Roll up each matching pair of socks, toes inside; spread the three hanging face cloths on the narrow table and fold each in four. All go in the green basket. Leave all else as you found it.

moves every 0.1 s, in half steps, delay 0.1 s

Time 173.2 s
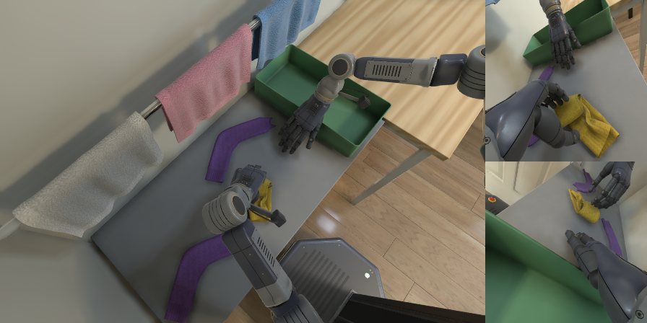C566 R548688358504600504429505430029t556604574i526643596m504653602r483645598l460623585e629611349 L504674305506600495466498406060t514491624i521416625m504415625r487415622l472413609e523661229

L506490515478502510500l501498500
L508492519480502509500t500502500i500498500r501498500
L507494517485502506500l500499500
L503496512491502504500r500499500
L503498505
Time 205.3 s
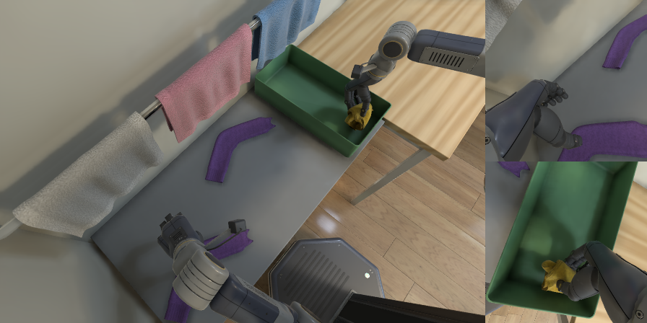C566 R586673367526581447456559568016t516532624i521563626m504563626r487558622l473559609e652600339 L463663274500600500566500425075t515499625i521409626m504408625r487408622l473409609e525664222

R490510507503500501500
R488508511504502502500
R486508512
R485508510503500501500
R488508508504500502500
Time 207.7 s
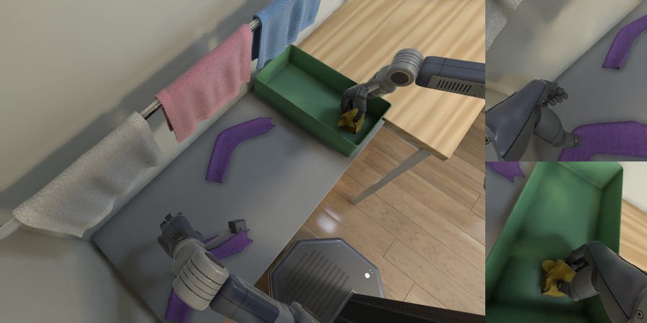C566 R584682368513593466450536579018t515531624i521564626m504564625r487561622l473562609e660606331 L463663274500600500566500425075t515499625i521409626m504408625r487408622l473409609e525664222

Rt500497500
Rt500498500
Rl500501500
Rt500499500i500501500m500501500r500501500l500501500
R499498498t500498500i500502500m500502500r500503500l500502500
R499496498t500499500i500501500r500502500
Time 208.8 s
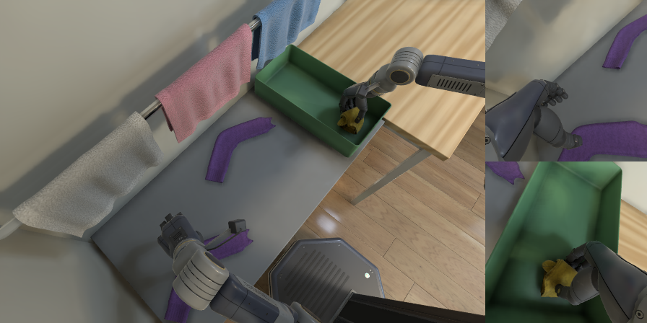C566 R584681368513593466450536579035t515522624i521572626m504572625r487572622l472575609e659606331 L463663274500600500566500425075t515499625i521409626m504408625r487408622l473409609e525664221

R498492501t500499500i500501500m500501500r500501500l500501500
R497490499t500493500i500507500m500507500r500507500l500507500
R497490499503500501500t500499500i500501500m500501500r500501500l500501500
R497490499t500493500i500507500m500507500r500507500l500506500
R496490501t500499500i500500499m500501500r500501500l501500500
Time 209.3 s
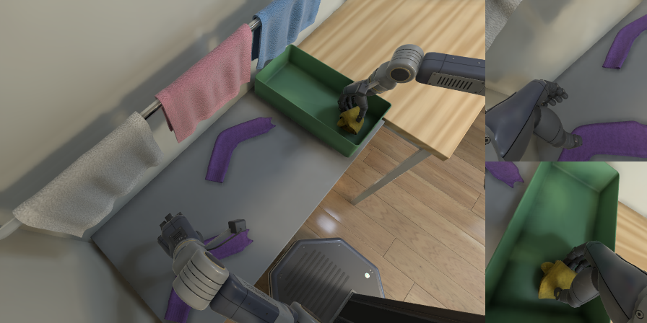C566 R583679369513594467450535579048t515516624i521578626m504578626r487579622l472581609e659605332 L463663273500600500566500425075t515499625i521409626m504408625r487408622l473409609e525664221

R496488501t500492500i500507500m500507500r500508500l501506500
R497486502501500502500t500499500i500501500m500501500r500501500l500502500
R494482502t500492500i500508500m500507500r500507500l500505500
R493478500503500501500t500499500i500501500m500501500r500501500l500501500
R491470501506500501500t500493500i500507500m500507500r500507500l500504500
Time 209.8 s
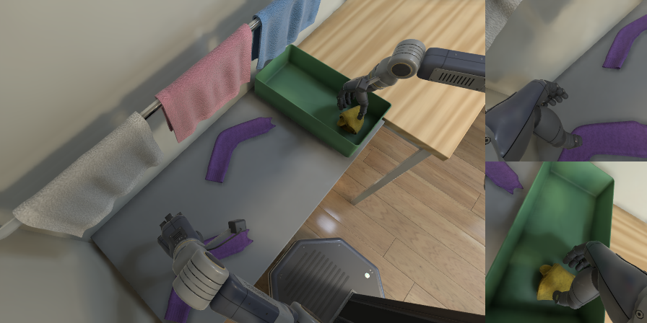C566 R581675370512594468449534579060t515509625i521584626m504584626r487585622l473586609e659604332 L463663274500600500566500425075t515499625i521409626m504408625r487408622l473409609e525664221

R489460502506500501500t500499500i500501500m500501500r500501500e499478506
R488454503506502501500t500493500i500507500m500507500r500506500l501504499e496476508
R485454503506502501500t501498500i500502500m500502500r500502500l500502499e492480510
R479458502507502503500t501495500i500505500m500505500r500505500l500505498e491482511
R476460500507502503500l499505498e489484512
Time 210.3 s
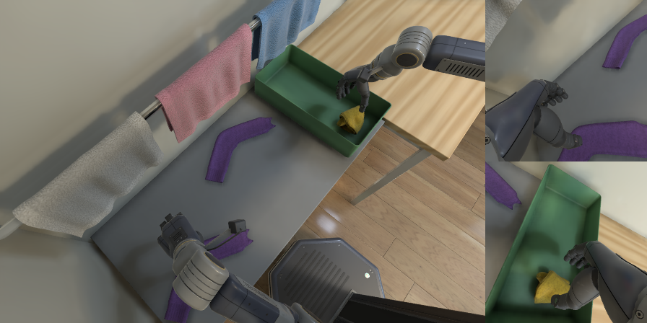C566 R577664372510596473450528582070t515504625i521589626m504590626r487590622l473588609e658598334 L463663273500600500566500425075t515499625i521409626m504408625r487408622l473409609e525664221

R472464498509502503500t500497500l499506498e489484512
R468472495509502503500
R471478496507504503500
R478484496504502502500
R488490496503500501500
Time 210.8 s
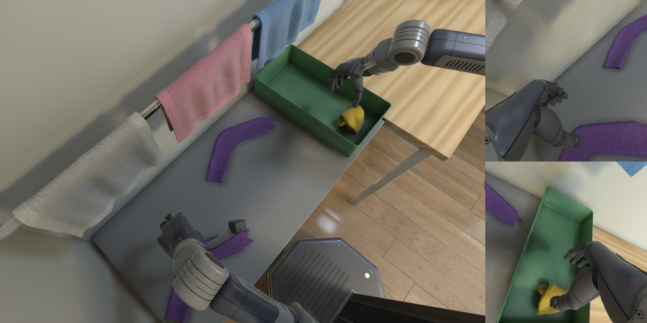C566 R569657372507598480451521585075t515501625i521592626m504592626r487592622l472594608e655595338 L463663274500600500566500425075t515499625i521409626m504408625r487408622l473409609e525664221

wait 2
R501498497
hold
R498498497 L500500500500498500500
R495498496501500502500 L503500508500496500500
R491498497504502502500 L506500520500496500500
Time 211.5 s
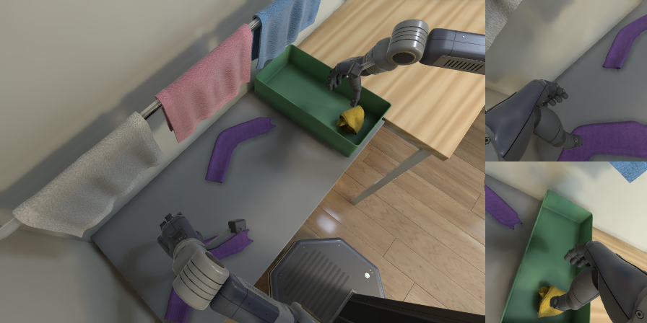C566 R569656372507598480451521585075t515501625i521592626m504592626r487592622l472594608e654595338 L463663274500600500567500426075t515499625i521409626m504408625r487408622l473409609e525664222

R483498497504502502500 L508500533501494502500
R476498497504500502500 L510502544501490502500t500501500l499497499
R470498499505500504500 L513506551500488500500t500496500i500502500m500502500
R466498499506502505500t500501500i500501500 L515508558501486502500t500501500i500499500m500501500
R464498498506502505500t500506500i500498500m500498500 L516508559503486501500t500496500i500502500m500501500
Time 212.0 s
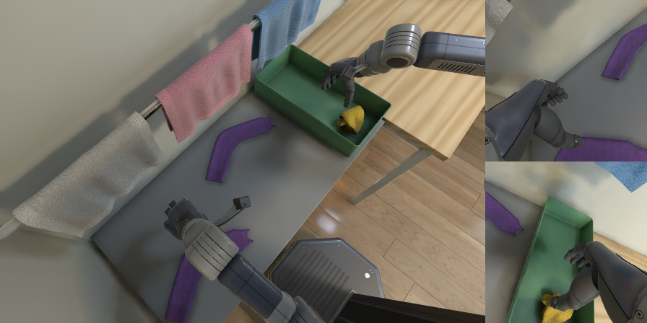C566 R562656372504599484451516586075t515501625i521592626m504592626r487592622l472594608e650597341 L466664286499600500573500432073t515498625i521409626m504409625r487408622l473407608e525662226

R463498496508500504500t500501500i500501500m500500499 L515508558503486501500t500501500i500499500m500499500
R463498496508500504500t500499500i500500499e475502517 L514510556501486502500
R463498496505502504500m500501500l500499500e469500519 L517512556501488502500
R463498499505502504500i500499500e471504518 L517512556503488501500
R460500498506500505500e468506517 L514512556503488501500
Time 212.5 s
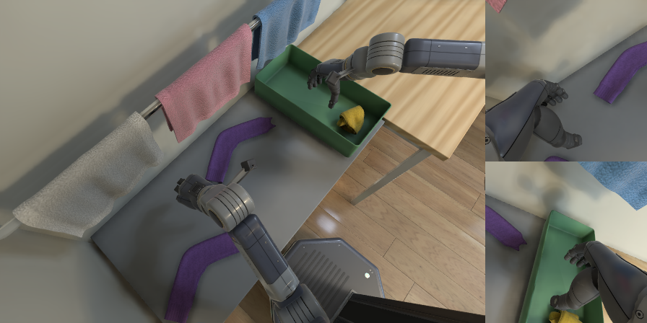C566 R552656372500599489452509587074t515502625i521592625m504592625r487592622l472592608e643598346 L470667303499600501582502442074t515498625i521409626m504409625r487408622l472407608e526660233

R459502497505500504500e468510517 L513516554502488499500
R459502497505500504500e465508516 L516518555503490498500
R457504498505500504500e462510516 L516518555506492498500
R456508499507500503500 L514520553504490499500
R456510499505500504500 L516524552504490499500
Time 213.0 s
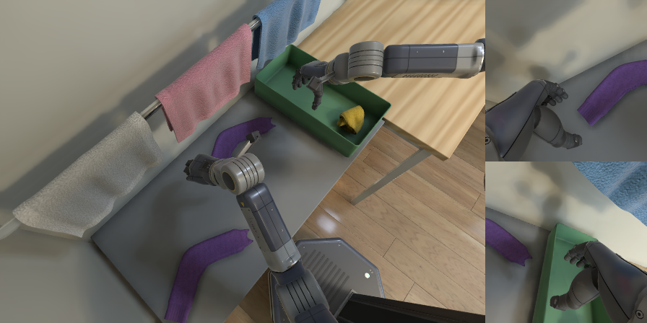C566 R540658372496600494452503588074t515502625i521591626m504592625r487592622l473589609e633600350 L473672319500600503587502451074t515498625i521408626m504408625r487408622l472407608e526656241

R456512499505500504500 L515524550506492498500
R458510499505500504500 L513522544504492499500
R464508498505500504500 L510520536504492499500
R473506496 L508514526
R483504497 L506508515502498499500
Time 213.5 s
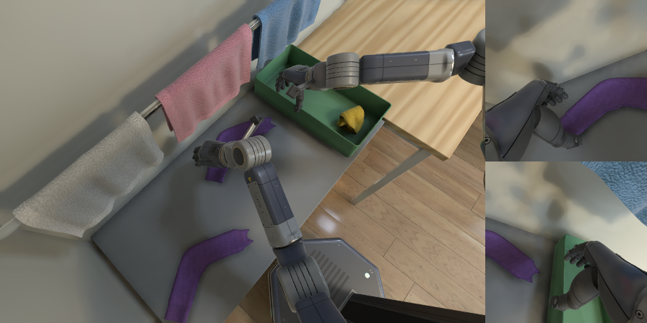C566 R528661372493600498452498588074t515502625i521591626m504592625r487592622l473589609e624604352 L477679332500600507591503458074t515498625i521408626m504408625r487408622l472407608e527652247

R493500497501500502500 L503504505
hold
hold
hold
hold
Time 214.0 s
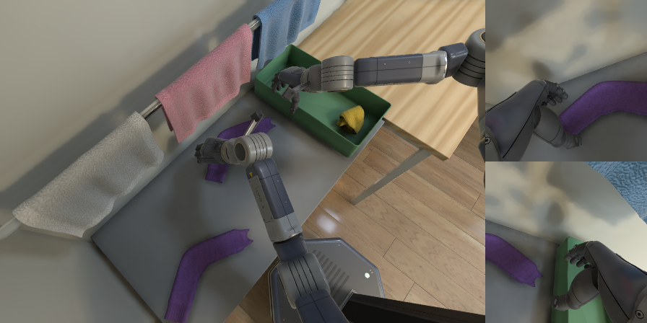C566 R527661372492600499452497588074t515502625i521591626m504592625r487592622l473589609e623605352 L477680334501600507591502459074t515498625i521408626m504408625r487408622l472407608e527652247

hold
L498498497
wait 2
L499504498500498500500
L499510498
L498516501501498502500
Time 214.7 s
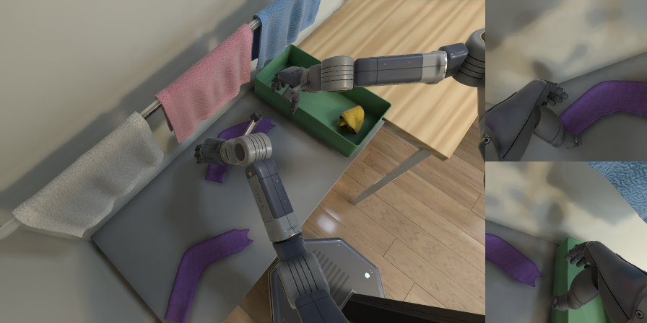C566 R527661372492600499452497588074t515502625i521591626m504592625r487592622l473589609e623605352 L477681334500600507591502459074t515498625i521408626m504408625r487408622l472407608e526652247

L498520501503496501500
L499522498502496499500
L501520497500496500500t500499500i500501500m500501500r500501499l500501500
L501516497t500498500
L501510497t500499500
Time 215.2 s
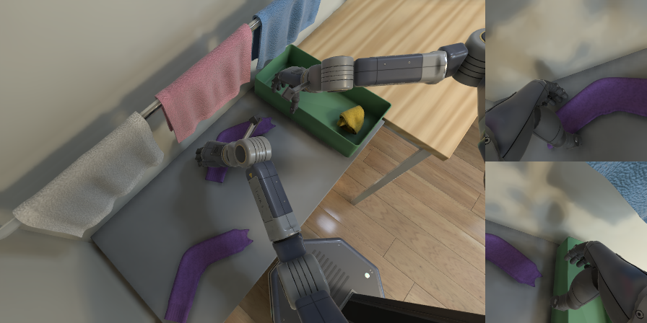C566 R527661372492600499452497588074t515502625i521591626m504592625r487592622l473589609e623605352 L477687335500600507593503462073t515497625i521409626m504409625r487409621l473410609e527652247

Lt500498500i500502500m500501500
L501500497t500500499i499500500l499496499
Lt500497500i500502500m500501500r500502500l499498499
Lt500492500i500504500m500503500
Lt500491500i500505500m500504500r500504500l500501500
Lt501488500i500507500m500505500r500507500l500504500
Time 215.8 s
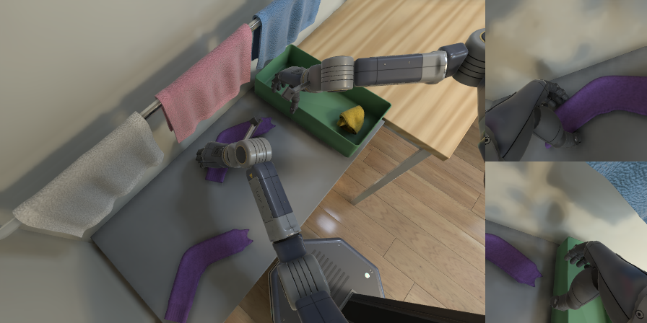C566 R527661372492600499452497588074t515502625i521591626m504592625r487592622l473589609e623605352 L477687335500600507593503462061t515489625i521414626m504413625r487412621l473414610e527652247

Lt500493500m500505500r500508500l499505499
Lt500490499i500508499m500507499r500508500l499505499
Lt500493499m500507499r500507500l499505498
Lt500496499i500505500m500506500r500507500l500504499
Li500503500r500506500l500504500
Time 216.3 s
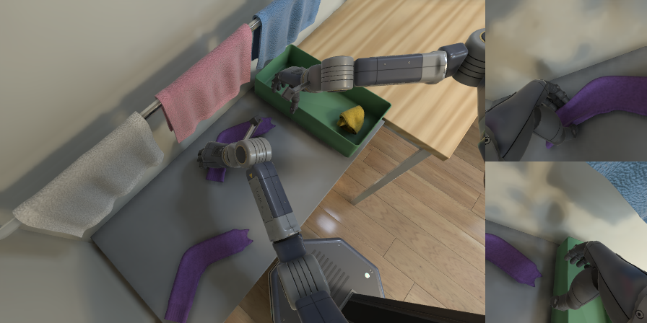C566 R527661372492600499452497588074t515502625i521591626m504592625r487592622l473589609e623605352 L477687335500600507593503462041t515479624i521423625m504422625r487424621l473422609e527652247

Lt500502500i500501500r500502500l500501500
Lt500505500i500498500m500499500r500497500l500497500
Lt500507501i500496501m500497501r500494500l500494500
Lr500494500
Li500498500m500498500
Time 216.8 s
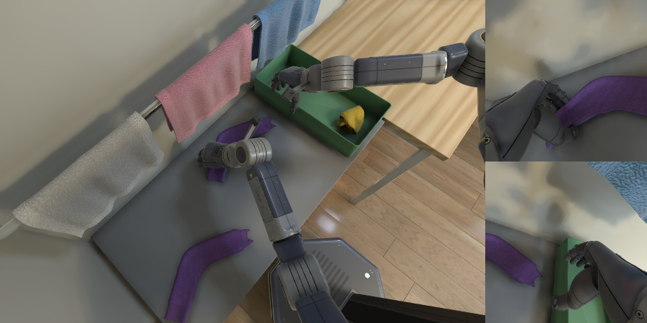C566 R527661372492600499452497588074t515502625i521591626m504592625r487592622l473589609e623605352 L477687335500600507593503462049t515485624i521421626m504421626r487421621l472418609e527652247

Lt500499500i500501499m500502499r500501500l500501500
Li500502500m500502500
Lt500496500i500503500m500504500r500504500l500504500
Lt500495500i500502500m500501500r500505500l500506500
Lt500491499i500504499m500501499r500505500
Lt501486498i500507499m500503499r500505500l500504500
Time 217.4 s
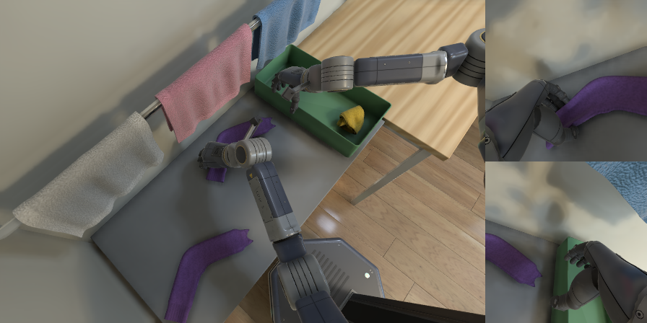C566 R527661372492600499452497588074t515502625i521591626m504592625r487592622l473589609e623605352 L477687335500600507593503462042t515481624i521424625m504423625r487425621l472424609e527652247

Ll500503500
Lt500491499i500505500m500504500r500503500l500503500
Lt500495499i500504500m500504500r500504500l500504500
Lt500496499i500504500m500504500r500504500l500504500
Lt500496500i500504500m500504500r500504500l500504500
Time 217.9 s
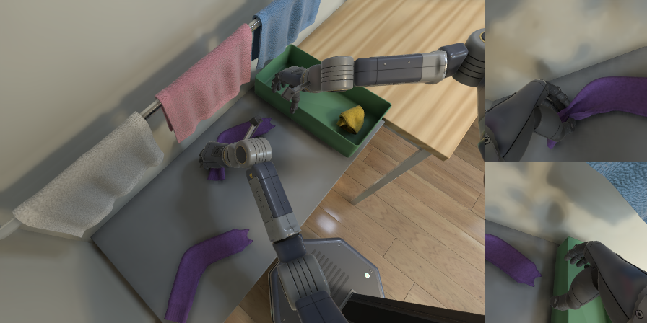C566 R527661372492600499452497588074t515502625i521591626m504592625r487592622l473589609e623605352 L477687335500600507593503462021t516467622i521432624m504429624r487431621l472429609e527652247

Lt500497500i500504500m500504500r500504500l500504500
Lt500497500
Lt500497499i500504499m500504500r500504500l500504500
Lt500497499
Lt500496499i500503499m500503499r500503500l500503500
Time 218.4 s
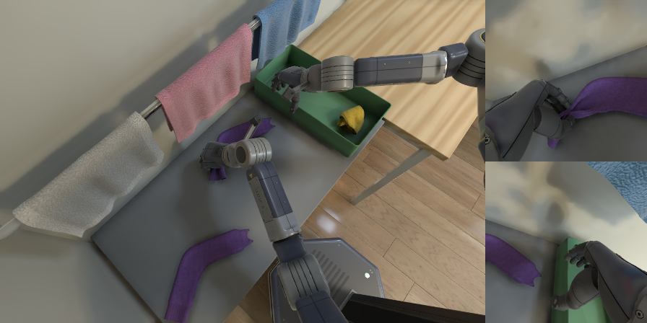C566 R527661372492600499452497588074t515502625i521591626m504592625r487592622l473589609e623605352 L477687335500600507593503462011t516463622i521438624m504435624r487437621l472435609e527652247

Li500502500m500502500
Lt500497500i500502500m500502500r500502500l500502500
Li500502500
Lt500498500i500503500m500502500r500502500l500502500
Lt500497500m500502500r500502500
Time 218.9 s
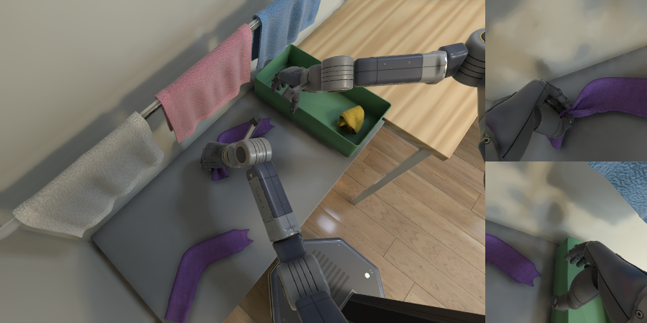C566 R527661372492600499452497588074t515502625i521591626m504592625r487592622l473589609e623605352 L477687335500600507593503462006t516460622i521440624m504437624r487439621l472438609e527652247

Lt500497499i500503500m500502500r500502500l501502500
Lt500496499i500503499m500503500r500502500l501502500
Lt500496499i500504499r500502500l500503500
Lr500502500
Lm500502499r500502500
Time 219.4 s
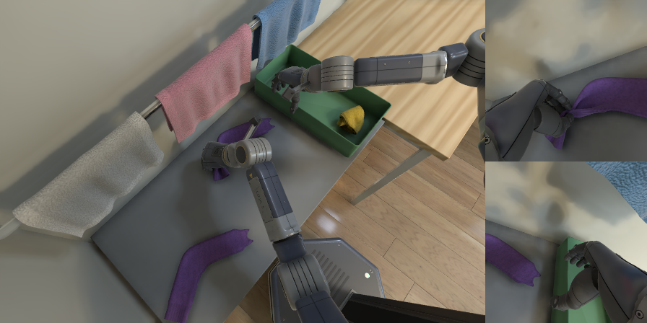C566 R527661372492600499452497588074t515502625i521591626m504592625r487592622l473589609e623605352 L477687335500600507593503462003t516459622i521441624m504440625r487443621l472441609e527652247

Lt500495498i499504499l500501500
hold
hold
Li500505499
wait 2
L499498498m500502500r500501500
R497498495 L499494498
R493500490500502500500 L501488497l500501500
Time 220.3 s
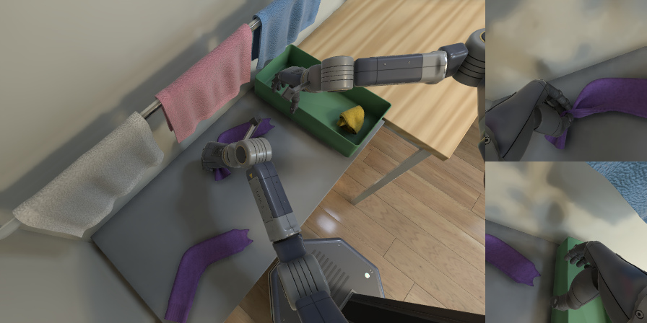C566 R527661372492600499452497588074t515502625i521591626m504592625r487592622l473589609e623605352 L477687335500600507593503462002t516459622i521442625m504441624r487444621l472442609e527652247

R488502486e483498504 L502480499
R485502481500502500500e479498505 L502474499
R484504480502504499500e476504504 L500470500i500505498
R484510480e475510503 L501470502
R485512481500502500500e479510502 L503470501
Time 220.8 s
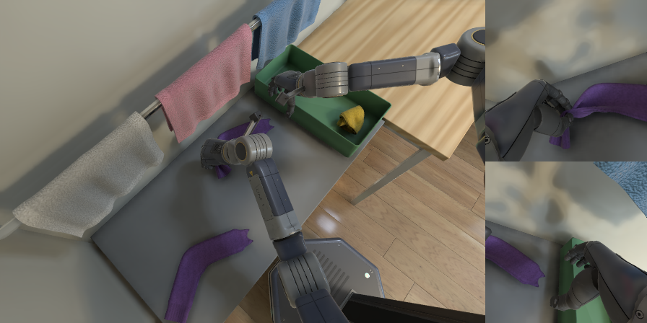C566 R523663368493600499454497589074t515502625i521591626m504592625r487592622l473589609e617605353 L477681335500600507593503462002t516459622i521442625m504441625r487445621l472443609e526651249

R486514483e481512501 L503474501
R485518486e481510501 L503476501t500494499
R485522489 L503476501
R484526491 L503480501
R484528491 L501484502t500494498m500503500r500501500l500501500
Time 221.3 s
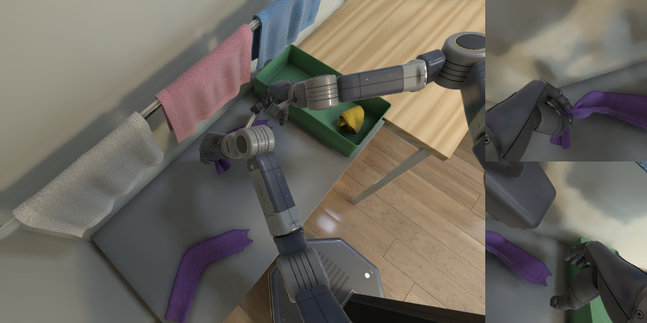C566 R519668365493600499455497589074t515502625i521591626m504592625r487592622l473589609e613609353 L478674336500600507593503462002t516458623i521442625m504441625r487445621l472443609e526649251

R484528494 L500488500i499506498m500503499
R484524494 L501492497t500493497
R482522495 L501494497r500501500
R482522495
R481522496
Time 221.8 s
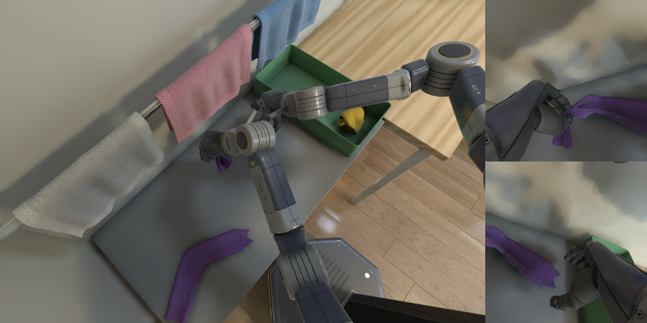C566 R514676364493600499454497589074t515502625i521591626m504592625r487592622l473589609e607614352 L478672336500600507593503462001t516458622i520442625m504442625r487446621l472444609e526649252

R480520499e474506498 Lt501493498
R480518499e474504498
R483514500e479506497
R486510500
R491506501
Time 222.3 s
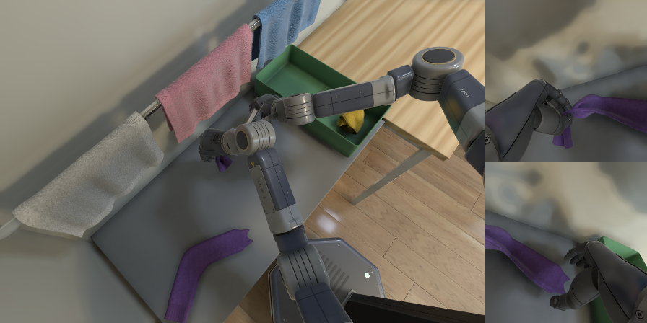C566 R509681364493600499455498589074t515502625i521591626m504592625r487592622l473589609e602615351 L478672336500600507593503462001t516458623i520442625m504442625r487446621l472444609e526649252

R496502498 Ll501501500
hold
hold
R497500495
R493504493
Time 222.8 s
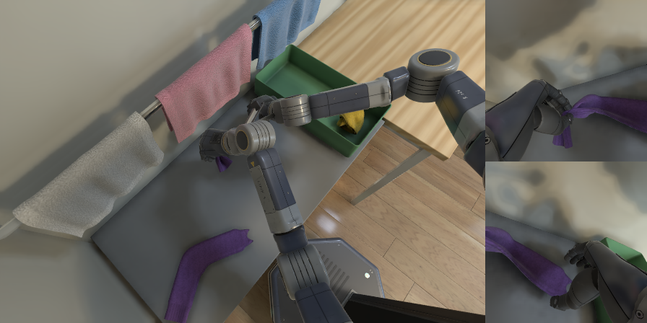C566 R508682364493600499455497589074t515502625i521591626m504592625r487592622l473589609e601616351 L478672336500600507593503462001t516458623i520442625m504442625r487446621l473445609e526649252

R489508491
R486510490
R488512489
R492512491r501499500
R495512493t500504500i500498500m500499500
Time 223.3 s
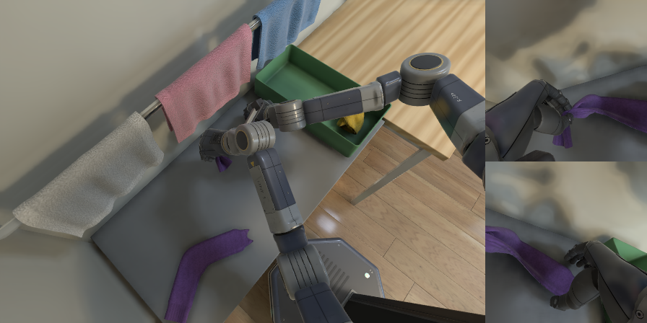C566 R504686362493600499454497589074t515502625i521591626m504592625r487592622l473589609e598618350 L478672336500600507593503462001t516458623i520442625m504442625r487446621l473445609e526649252

R497510495t500499500i500501500m499500500r500499500
R499506496t500504500i500498500m500498500
Rt500499500i500501500m500499500
hold
Rt500499500i500501500r500498500l499502500
Rt500504500i500498500m500499500
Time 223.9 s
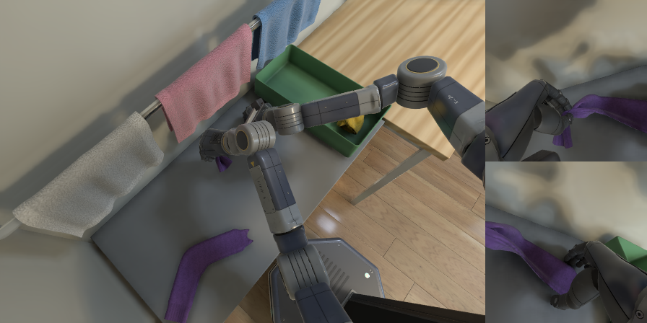C566 R504687362493600499455497589072t515503625i521591626m504590625r487591622l473589609e597619349 L478672336500600507593503462001t516458623i520442625m504442625r487446621l473445609e526649252

Rt500501500m500498500
Rt500503500
Rt500508500i500496500m500497500r500498500l500498501
Rt500512500i500494500m500496500
Rt500512500i500493500m500495500r500498500
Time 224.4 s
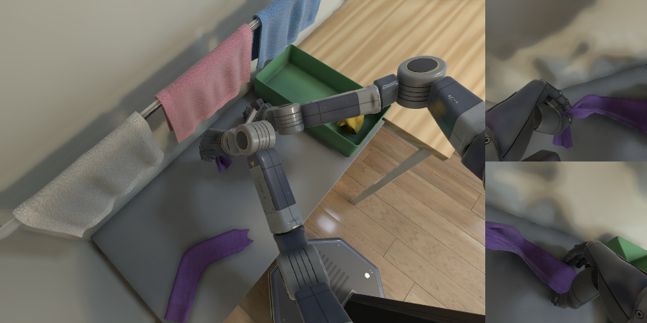C566 R504687362493600499455497589060t515511625i521586626m504587625r487588622l472590609e597619349 L478672336500600507593503462001t516458623i520442625m504442625r487446621l473445609e526649252

Rt500495500i500501500m500499500l501498500
Rt500490500m500501500l501500500
Rt500488499m500502500
Rl500501500
Rt500499500
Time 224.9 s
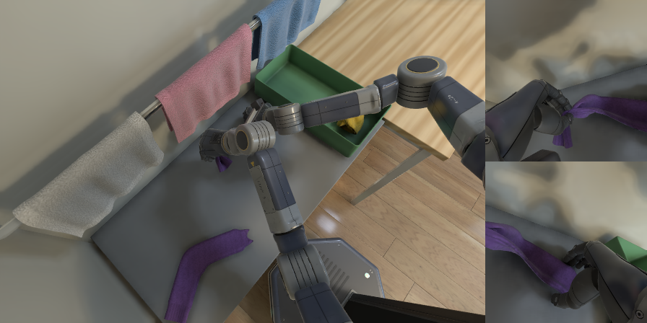C566 R504687362493600499455497589066t515505624i521586626m504586625r487587622l473589609e597619349 L478672336500600507593503462001t516458623i520442625m504442625r487446621l473445609e526649252

Rt500504500i500498500m500498500r500498500l500498500
Rt500507501m500499500
Rt500504500m500498500r500498500
Rt500504500i500498500m500498500r500494500l500495500
Rt500508500i500496500m500497500r500494500l500494500
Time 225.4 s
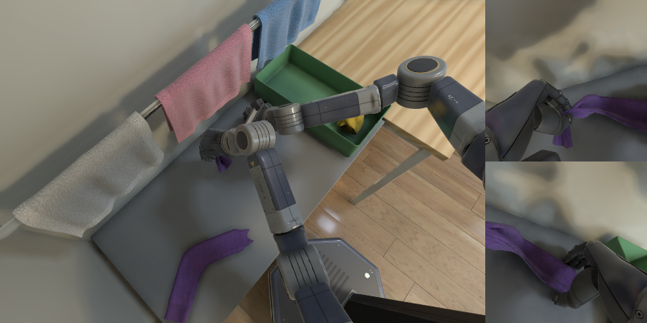C566 R504687362493600499455497589059t515510625i521584626m504584625r487584622l473586609e597619349 L478672336500600507593503462001t516458623i520442625m504442625r487446621l473445609e526649252

Rt500512499i500493499m500496499r500494500
Rt501512498i500493499m500495499r500496500l500497500
Rt501511498i500493499m500494499r500495500l500495500
Rt500506499i500494500m500494500r500494500l500494500
Rt500501500i500497500r500494500l500494500
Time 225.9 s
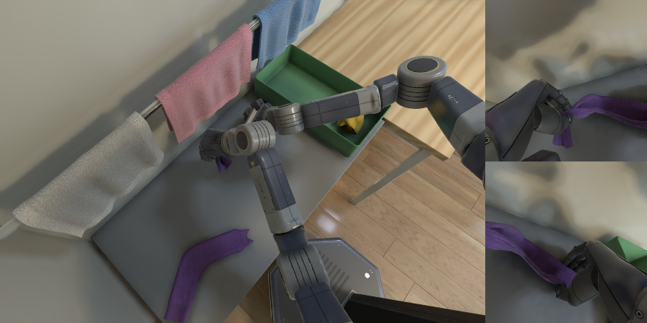C566 R504687362493600499455497589035t516525623i521574625m504577624r487575622l473577609e597619349 L478672336500600507593503462001t516458623i520442625m504442625r487446621l473445609e526649252

Rt499498501m500497501r500495500l500496500
Rt500497501r500499500l500499500
Rt499495501i500502500m500501500r500502500l500502500
Ri500501501m500499500r500503500l500503500
Rt500499501i500498501m500497500r500500499l500500499
Rt500504500i500499500m500499500r500496500l500496500
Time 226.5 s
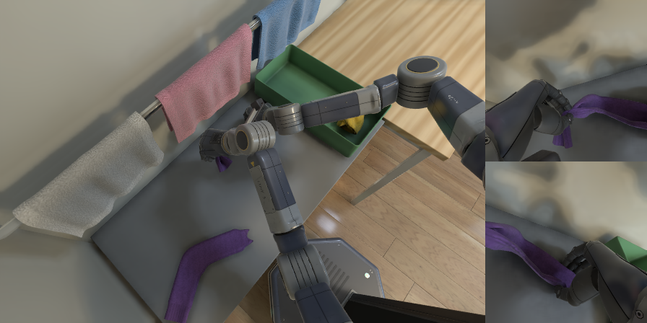C566 R504687362493600499455497589039t515521624i521575625m504574625r487574622l473576609e597619349 L478672336500600507593503462001t516458623i520442625m504442625r487446621l473445609e526649252

Rt501510498i500496499m500498499
Rt501514497i500494499m500497499r500496500l500496500
hold
Rt500507499m500497500r500498500l500498500
Rt500504500i500497500m500497500r500497500l500498500
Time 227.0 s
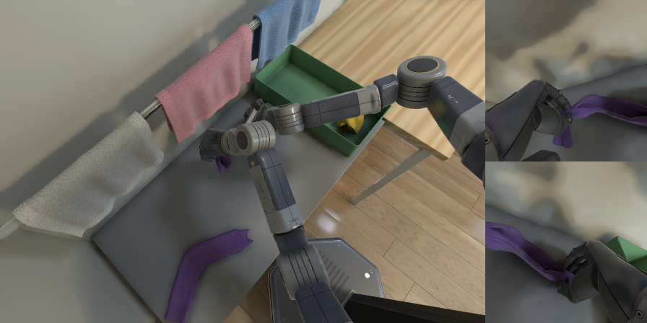C566 R504687362493600499455497589019t516534622i521567624m504570624r487569621l473570609e597619349 L478672336500600507593503462001t516458623i520442625m504442625r487446621l473445609e526649252

Rt500503500m500497500r500497500l500497500
Rt500503500i500497500m500497500r500497500l500497500
Rt500503499i500497499m500497500r500497500l500497500
Rt500503499i500497499m500497500r500497500l500497500
Rt500503500i500497500m500497500r500497500l500497500
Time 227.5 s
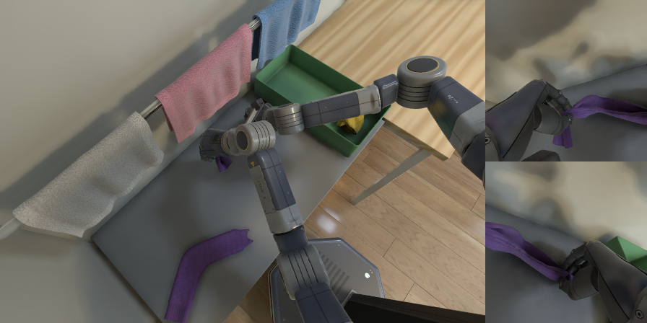C566 R504687362493600499455497589010t516539621i521563624m504565624r487564621l472566609e597619349 L478672336500600507593503462001t516458623i520442625m504442625r487446621l473445609e526649252

Rt500502500i500498500
Rt500502500i500498500m500498500r500498500
Rt500503500i500497500m500498500r500498500l500498500
Rm500498500r500498500l500498500
Rm500498500r500498500l500498500
Rt500503499i500497499m500497500r500497500l500497500
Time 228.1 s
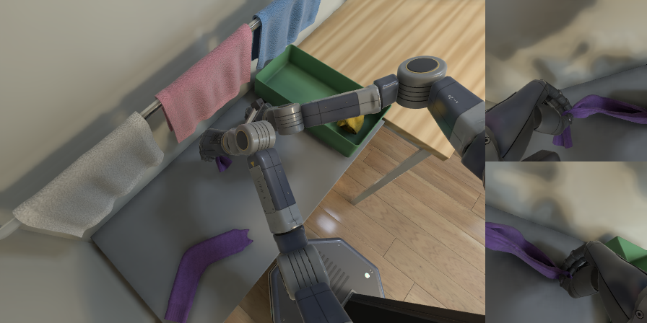C566 R504687362493600499455497589003t516542622i521560624m504561624r487560621l472562609e597619349 L478672336500600507593503462001t516458623i520442625m504442625r487446621l473445609e526649252

Rt500504499
Ri500497499r500498500l500498500
Rm500498499
Rt500504498i499496499r500499500l500499500
Rm500498499r500499500
hold
Ri500496499
Rt500505499
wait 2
R501492497t500505498m500498500r500499500l500499500 L502492496
R501486494 L503486493
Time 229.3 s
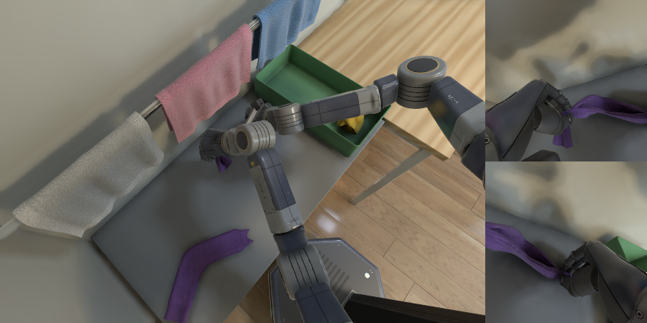C566 R504687362493600499455497589001t516543622i521559624m504559624r487556621l472558609e597619349 L478672336500600507593503462001t516458623i520442625m504442625r487446621l473445609e526649252

R503478491e499486506 L503478491
R503472486i500495499 L503472486
R503468479 L501468480
R502468474t500506498 L499468474
R499472470m500498499l501499500 L500474468
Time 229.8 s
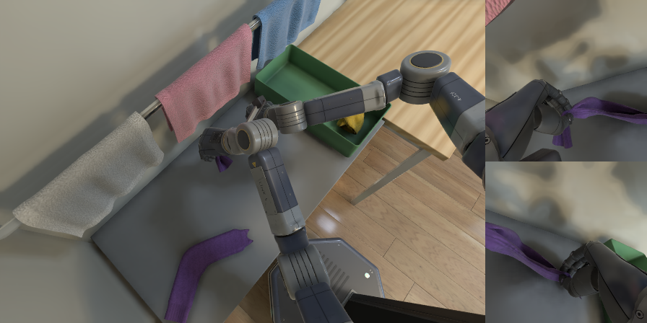C566 R505680359492600499455497589001t516542622i521558625m504558624r488555621l472557609e598616351 L478665333500600508593503462001t516458623i520442625m504442625r487446621l473445609e527649251

R497478463r500499500 L500480464
R496482455e483494500 L494482456
R491484448e474494498 L490482446
R487484439e467500494 L487486439
R485484432e460504491 L484486434
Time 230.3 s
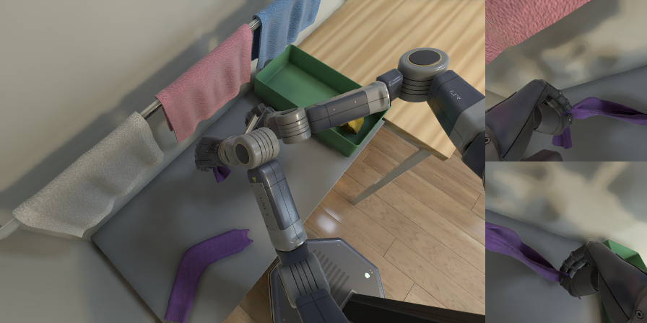C566 R504675347492600499455497589001t516543622i521558625m504558624r488554621l473557609e593615350 L477660321500600508593503462001t516458623i520442625m504442625r487446621l473445609e527653245

R482488428e456504489 L482488428
R481490426e451504485 L482490425
R481492426e449506482 L481492426
R482494428e450508481 L482494428
R483496429e448506477 L484496431
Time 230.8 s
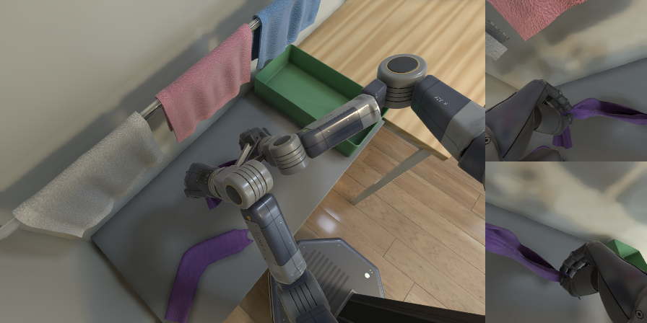C566 R498672325492600499455497589001t516543622i521558625m504558624r488554621l473557609e579616346 L472657300500600508593503462001t516458623i520442625m504442625r487446621l473445609e527659235

R485498432 L485498432
R486498434 L485498435
R486498434 L486498437
R486500437 L488500436
R486500437e454502468 L486500434
